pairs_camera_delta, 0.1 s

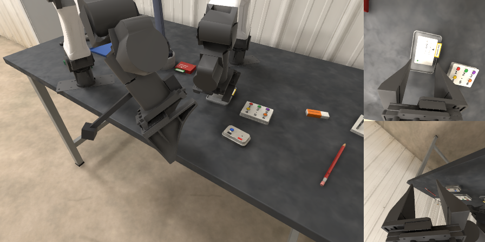R -29 57 414, 55 75 38, -24 -29 93, 55. L 128 -115 694, 13 49 86, 89 32 -32, 58. Camera 442, 0 -73 -68

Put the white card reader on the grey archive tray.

R: position x=+0 y=+0 z=+0 | L: position x=+4 y=-29 z=-13 rotation rx=-3.9 ry=-1.2 rz=+1.2
